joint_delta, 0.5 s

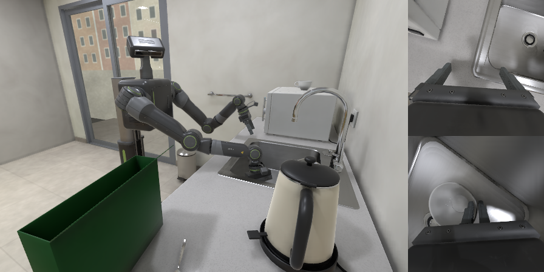R joints 58 3 29 -3 -71 72, 736 -193 785, 25 -15 -96, -85 -51 -15, 10. L joints 42 12 96 11 -110 11, 647 235 972, 45 0 -89, 0 -100 0, 110. Torso joints 704. Camera 712 -1007 1342, -28 90 -32, 95 30 -1

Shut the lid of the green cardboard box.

R495500508500495499523 L500500501500500500500
